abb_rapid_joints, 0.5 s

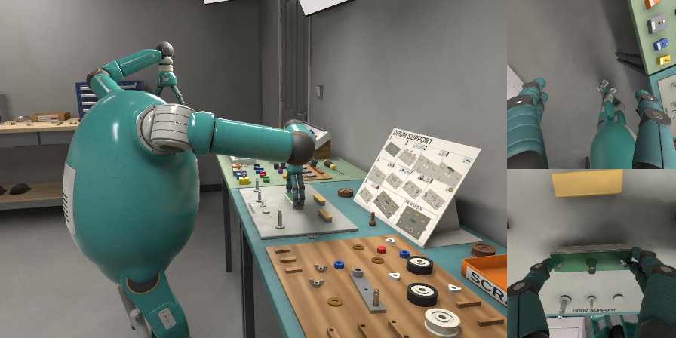R joints 77 34 -63 83 -103 92 -8, 491 -71 37, 0 0 -100, -35 -94 0, 110, tips 0 -64 146, 12 64 147, -12 64 147. L joints 101 120 -73 101 -70 111 -44, 260 542 327, 0 2 -100, 65 -76 -2, 126, tips 0 75 145, 12 -74 147, -12 -74 147. Torso joints 489. Base. Camera -294 -1164 469, 48 84 -24, 86 -50 -2
T_ROB_R: MoveAbsJ [76.5,33.9,-63.1,83.0,-103.5,92.2,-8.1], vmax, fine, tool0;
T_ROB_R: g_MoveTo 110.5;
T_ROB_R: Set_thumb [0.0,-63.9,145.9];
T_ROB_R: Set_index [11.5,63.7,147.4];
T_ROB_R: Set_middle [-11.5,63.6,147.5];
T_ROB_L: MoveAbsJ [100.8,120.4,-72.6,100.9,-69.8,111.3,-43.5], vmax, fine, tool0;
T_ROB_L: g_MoveTo 126.1;
T_ROB_L: Set_thumb [0.0,75.1,145.4];
T_ROB_L: Set_index [11.5,-74.0,146.6];
T_ROB_L: Set_middle [-11.5,-74.0,146.6];
Set_torso [488.7];
Set_base [0.0,0.0,0.0];

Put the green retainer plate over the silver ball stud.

T_ROB_R: MoveAbsJ [76.9,34.2,-63.0,83.3,-103.0,92.8,-7.9], vmax, fine, tool0;
T_ROB_R: g_MoveTo 95.6;
T_ROB_R: Set_thumb [0.0,-44.9,147.9];
T_ROB_R: Set_index [11.5,47.8,149.8];
T_ROB_R: Set_middle [-11.5,48.4,149.9];
